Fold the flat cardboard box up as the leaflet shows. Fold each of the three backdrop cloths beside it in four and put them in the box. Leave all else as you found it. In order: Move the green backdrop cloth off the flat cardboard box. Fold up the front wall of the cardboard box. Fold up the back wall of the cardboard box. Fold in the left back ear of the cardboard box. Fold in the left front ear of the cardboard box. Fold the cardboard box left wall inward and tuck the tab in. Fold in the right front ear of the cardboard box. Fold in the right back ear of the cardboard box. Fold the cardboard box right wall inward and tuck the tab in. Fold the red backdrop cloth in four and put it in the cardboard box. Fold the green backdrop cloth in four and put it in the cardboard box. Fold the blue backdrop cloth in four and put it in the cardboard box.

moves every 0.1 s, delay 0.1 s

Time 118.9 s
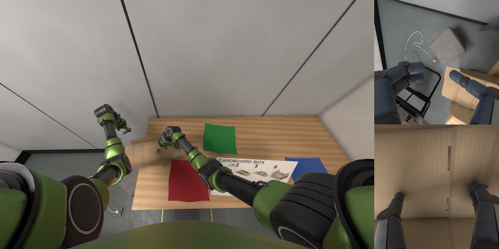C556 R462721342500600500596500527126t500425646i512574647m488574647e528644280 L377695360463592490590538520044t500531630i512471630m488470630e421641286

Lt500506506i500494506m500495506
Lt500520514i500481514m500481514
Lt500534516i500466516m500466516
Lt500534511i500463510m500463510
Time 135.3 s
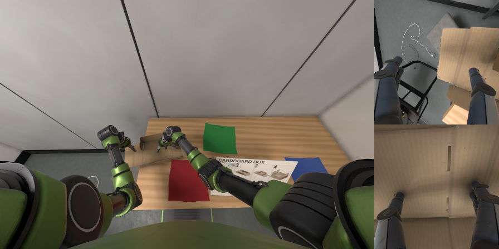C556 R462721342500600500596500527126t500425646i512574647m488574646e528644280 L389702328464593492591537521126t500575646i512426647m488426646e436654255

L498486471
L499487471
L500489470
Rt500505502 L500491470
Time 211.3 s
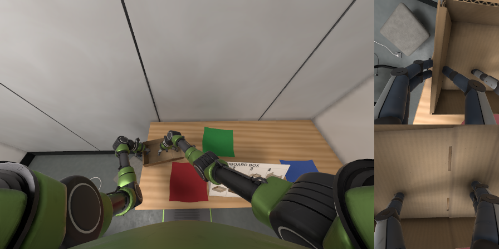C556 R462736343501600500596499528126t500425645i512574647m488574646e523638287 L417731336505600501597495522015t500519644i512486644m488486644e436654258

Rt500505503 L504501501500500501500t500501500i500501500m500501500
L505503501t500502500i500499500m500499500
L505504501500500502500t500503500i500498500m500498500
Rt500505502i500494502 L504506501499500502500t500502500i500498500m500498500
Rm500494502 L504507501499500502500
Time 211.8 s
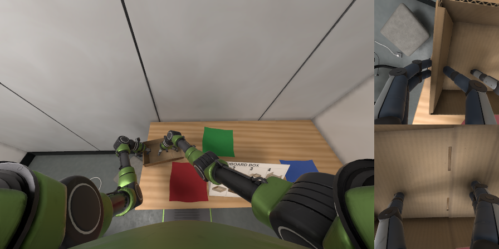C556 R461736343500600500596500528126t500425646i512574647m488574647e522638287 L418731336504600501597496522023t500522644i512482645m488482645e436654258

L503507501m500501499
L502507500500500501500i500502499
L502507500500500501500i500503499
Ri500494502 L502507500500500502500m500503499
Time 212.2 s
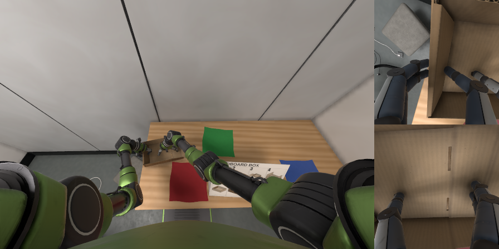C556 R462736343500600500596499528126t500425646i512574647m488574647e522638287 L418733336502600500597498522026t500523644i512480645m488480645e437654258

L502507500i500504499m500504499
Ri500494501 L502508500
L502507500499500501500i500505499
Lm500505499
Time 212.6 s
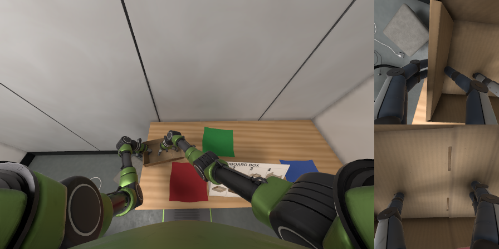C556 R462736343500600500596500528126t500425646i512574646m488574647e522638288 L418734336500600500597500522026t500523644i512480645m488480645e437654258

hold
Ri500495502m500494502 Lt500499499i500506498m500506498
hold
Rt500506501 Li500507498
Lt500500501i500501501m500501501
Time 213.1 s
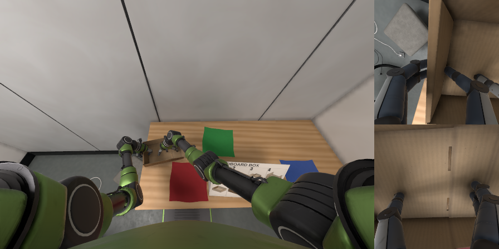C556 R462736343500600500596500528126t500425646i512574646m488574646e522638288 L418735336500600499597501522026t500523643i512481645m488481644e437654258

Ri500495503 L501502500500500499500t500492499i500506500m500505500
Lt500484495i500512497m500511498
Rm500494503 L500502500t500482493i500515494m500514495
Rt500505503 L500501500500500499500t500482493i500517494m500516495
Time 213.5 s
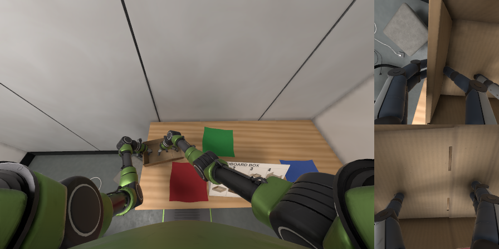C556 R462736343501600500596499528126t500425645i512574647m488574646e522638287 L418735336500600499597500522020t500518643i512481645m488481645e437654259

L499501500i500517494m500517494
L499501499501500498500m500516495
Rm500494502
Rm500494502 L499501499
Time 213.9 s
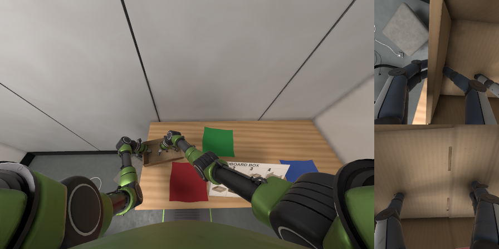C556 R461736343501600500596499528126t500425645i512574647m488574647e522638287 L418735336502600500597498522019t500519643i512483645m488483645e436654259

L499500500500500499500
L499500500500500499500
hold
Rt500506503 L499500500500500499500
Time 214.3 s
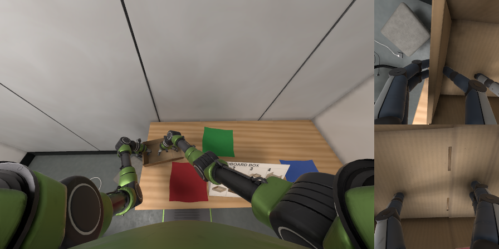C556 R461736343501600500596499528126t500425645i512574647m488574647e522638287 L418735336503600500597497522018t500519643i512484645m488484645e436654259

hold
hold
hold
hold
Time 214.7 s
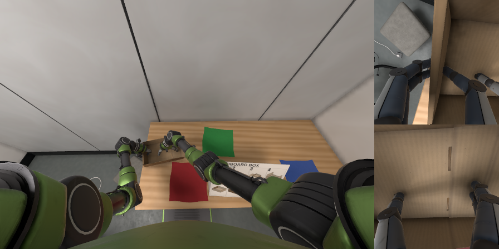C556 R461736343500600500596500528126t500425646i512574647m488574647e522638287 L417735336503600500597497522017t500519643i512484645m488484645e436654259

R504512495
Ri500495501
hold
hold
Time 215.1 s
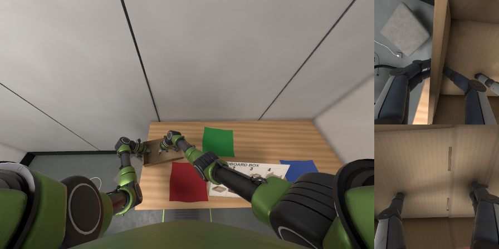C556 R461736343500600500596500528126t500425646i512574646m488574647e522638287 L417735336503600500597497522017t500518643i512484645m488485645e436654259

Rm500494502
Ri500495502
hold
Rt500505502
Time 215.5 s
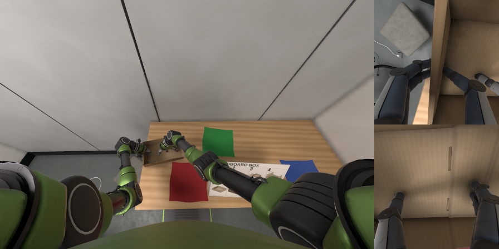C556 R461736343500600500596500528126t500425646i512574646m488574646e522638287 L417735336503600500597497522016t500518643i512485645m488485645e436654259

hold
hold
hold
R505511495i500495503 L500500500500500499500
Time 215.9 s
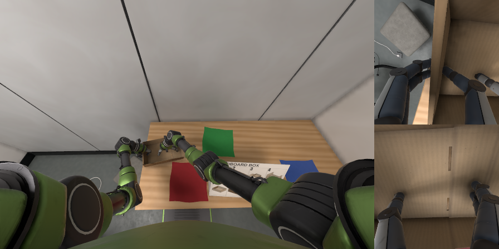C556 R461736343500600500596500528126t500425646i512574646m488574646e522638287 L417735336503600500597497522016t500518643i512485645m488485645e436654259

Rt500505501 L500500500501500497500
L500499500501500496500
L500499500501500495500t500484494i500514495m500514495
L500498500501500495500
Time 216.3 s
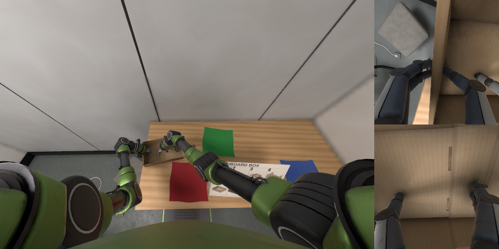C556 R462736343501600500596499528126t500425645i512574647m488574646e523638287 L417735336507600501597493522015t500518643i512485645m488485645e435654259

L500498500501500495500
L500498500502500495500
Rt500505503 L500497500502500494500
L501497500502500494500
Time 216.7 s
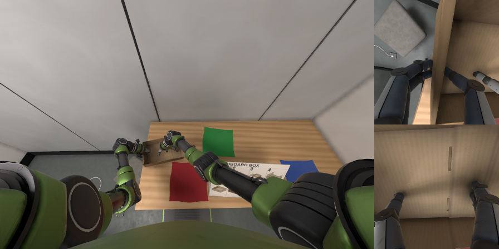C556 R462736343501600500596499528126t500425645i512574647m488574646e523638287 L417735336512599502597487522013t500516643i512486645m488486644e434653260

L501497500501500494500
Ri500494501 L501497500501500495500t500485494i500515495m500514495
L500497500501500495500
L500497500501500495500
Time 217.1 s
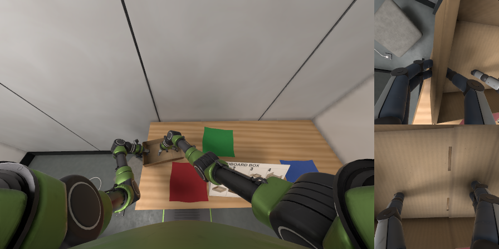C556 R462736343500600500596500528126t500425646i512574646m488574647e523638287 L417735336518598504596482522012t500515643i512486645m488486645e433653261

Ri500495502 L501496500501500494500
hold
L501497500501500497500
hold
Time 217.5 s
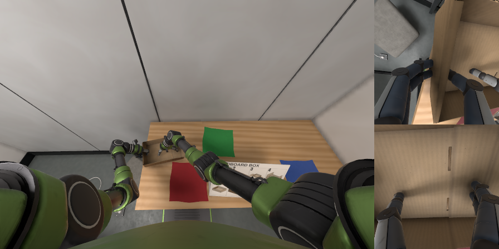C556 R462736342500600500596500528126t500425646i512574646m488574647e523638287 L417734336523597504595477522012t500515643i512486645m488486645e432653262

hold
Rt500506502
hold
Rm500495503
L502497500
hold
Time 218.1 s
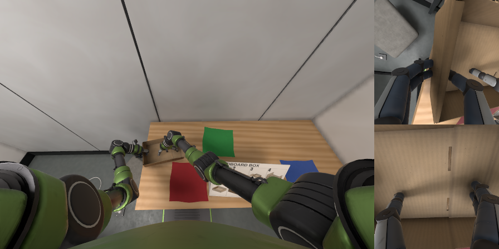C556 R462736342501600500596499528126t500425645i512574646m488574647e523638287 L417734336523597505595477522011t500515643i512487645m488487645e432653262

Rm500494502
Li500515493m500514493
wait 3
Rm500494502 L502497500500500498500
L501497500501500496500
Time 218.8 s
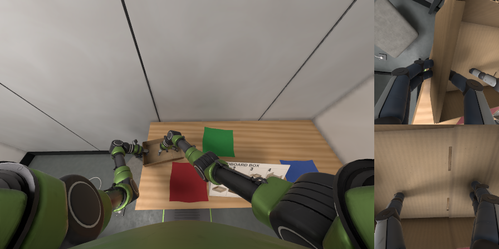C556 R462736342500600500596500528126t500425645i512574646m488574647e523638287 L417734336523597505595477522011t500515643i512487645m488487644e432653262

L501496500501500495500
L501496500501501495500
L501496500501501495500
L501496500501500495500
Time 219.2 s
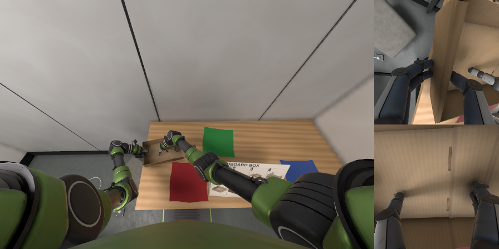C556 R462736342500600500596500528126t500425645i512574646m488574647e523638286 L417734335527596506594472522010t500514643i512487645m488487644e430652263

Ri500495503 L501496500501500495500
L501496500501500495500
L501496500501500495500
Rt500505503i500495502m500494502 L501496500501500496500
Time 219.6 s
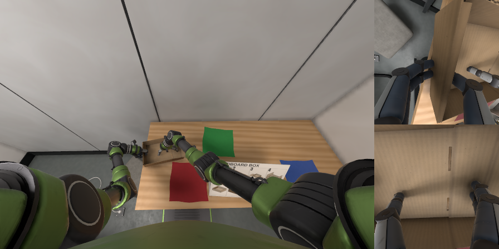C556 R462736343500600500596500528126t500425645i512574647m488574647e523638286 L417734335532595507592467521008t500513643i512488644m488488644e429652264

L501497500t500489495m500513495
hold
hold
Rt500506502i500496501
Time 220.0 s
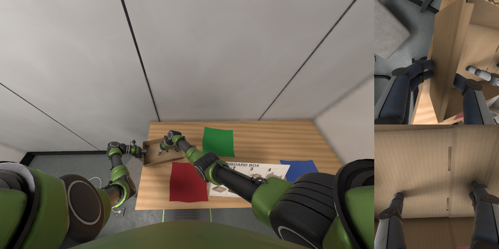C556 R462736343500600500596500528126t500425646i512574647m488574647e524638286 L416734335534594507591465521008t500513643i512488644m488488644e428651265

R504511495
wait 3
Rm500495502
hold
hold
L502497500500500502500
L502497500499500504500
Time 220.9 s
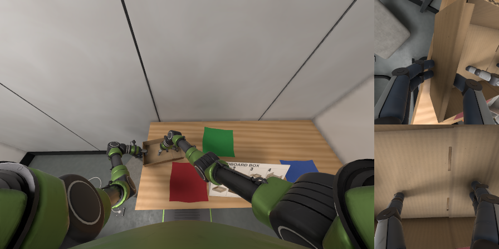C556 R462736342500600500596500528126t500425646i512574647m488574647e524638286 L417734335534594507591466521007t500513643i512488644m488488644e428651264

L502498500499500506500t500487494i500515494m500515494
L502499500498500507500
L503499500498500508500
L503499500498500508500
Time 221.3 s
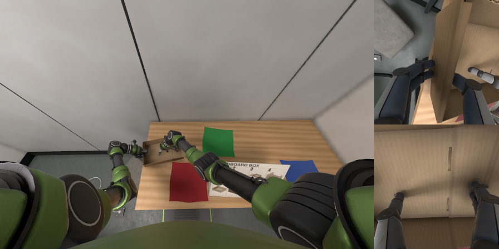C556 R462736342500600500596500528126t500425646i512574647m488574647e523638286 L416734335526596505594473522006t500512643i512489645m488489644e430652263

L503499501499501508500
L503499500499501508500
R504511495 L503499500498500508500t500487495i500516494m500515494
L503500500498500508500
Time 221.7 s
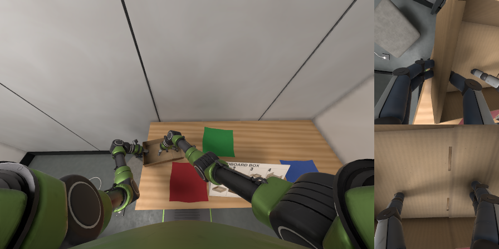C556 R462736342500600500596500528126t500425646i512574647m488574647e523638287 L417735335518598504596482522006t500512643i512489645m488489645e433653261

L503500500498500508500
L503501500498500508500
L503502500498500508500
Ri500495502 L503502500498500508500t500488495i500518492m500517492
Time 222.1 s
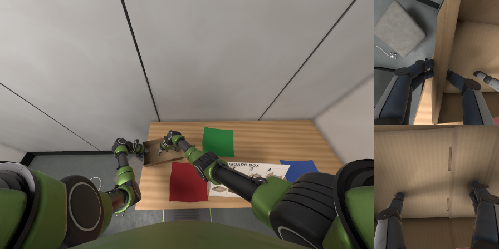C556 R462736343500600500596500528126t500425646i512574646m488574646e523638287 L416735336510599502597490522004t500511643i512489645m488489645e434653260

R505512495 L503502500498500508500
Rt500505502 L503503500498500507500
Ri500494502 L503503500499500505500
hold
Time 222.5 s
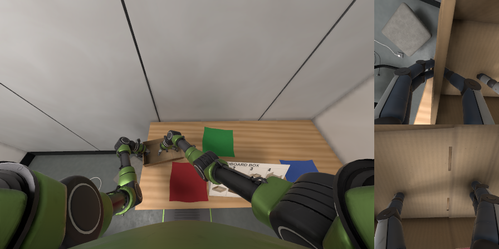C556 R462736343500600500596500528126t500425646i512574646m488574646e522638287 L416735336502600500597498522004t500511643i512490645m488490645e436654259

L502502500
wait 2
L502502500499500501500
L502503500499500503500
L502503500499500505500
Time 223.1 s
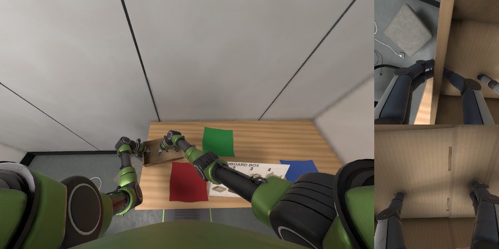C556 R462736343500600500596500528126t500425646i512574646m488574647e522638288 L416735336500600500597500522004t500511643i512490645m488490645e436654259

L503503500499500505500
L503504500498500506500
Rt500506502 L502504500498500506500
L502504500498500506500
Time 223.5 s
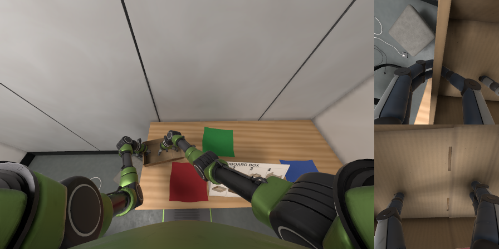C556 R462736343500600500596500528126t500425645i512574646m488574647e522638288 L416735336494600498597506523004t500510643i512490645m488490645e437654258

L502504500498500506500
L502504500499500506500
L502505500499501506500
L502505500499501506500t500489496i500518491m500517492
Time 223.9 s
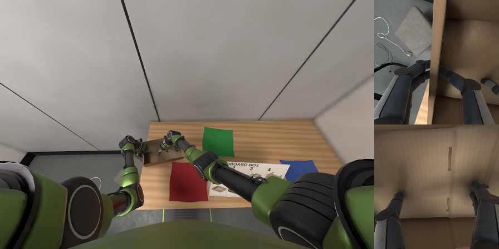C556 R461736343501600500596499528126t500425645i512574646m488574647e522638288 L416735336488599497597513522003t500510642i512490645m488490645e438654257

L501505500498500506500
L501505500498500506500
L501506500498500506500
hold
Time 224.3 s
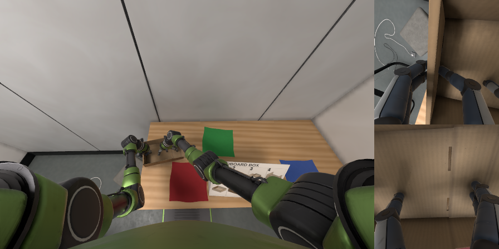C556 R461736343501600500596499528126t500425645i512574646m488574647e522638288 L416735336481598496596519522003t500510642i512490645m488490645e439655257

R504513495 L501506500499500503500
Lt500491497
hold
hold
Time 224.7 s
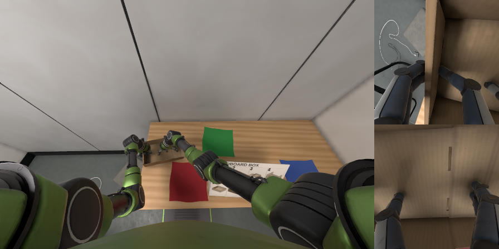C556 R461736343501600500596499527126t500425645i512574646m488574646e522637288 L416735336478597495595522522003t500510642i512490645m488489645e439655257

hold
Rt500506503
Ri500494503e496491506 Le500496501
Re492483510 Le499493502
Re489476515 Le499490503
Re488474516
